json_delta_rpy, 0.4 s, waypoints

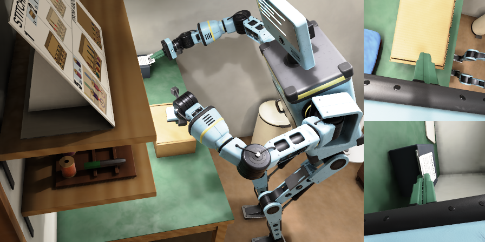R 611 -574 87, 91 24 -33, 32 7 94, 0. L 571 38 190, 2 -51 -86, -100 -4 0, 0. Base. Camera 783 1159 1255, -15 -72 -68, -99 15 5

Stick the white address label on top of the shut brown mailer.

{"right": {"position": {"x": -23.7, "y": 1.4, "z": 40.4}, "rotation": {"roll": -0.3, "pitch": 0.7, "yaw": 0.1}}, "left": {"position": {"x": 0.0, "y": 0.0, "z": 0.1}, "rotation": {"roll": 0.1, "pitch": 0.0, "yaw": 0.0}}, "base": {"forward": 0.2, "left": -0.1, "turn_left": 0.0}}
